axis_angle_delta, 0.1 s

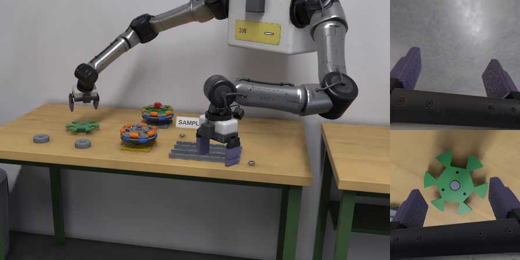R 417 -680 116, -13 -45 -88, -96 27 0, 94. L 563 289 210, 0 0 -100, 0 100 0, 94. Base. Camera 1379 1083 645, -65 -70 -31, -74 67 2

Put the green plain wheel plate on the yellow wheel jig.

right position: 0.4 -1.5 0.1; rotation: -0.16 0.02 0.99 9.6
left position: 0.0 0.0 0.0
base: 0.0 0.0 0.0
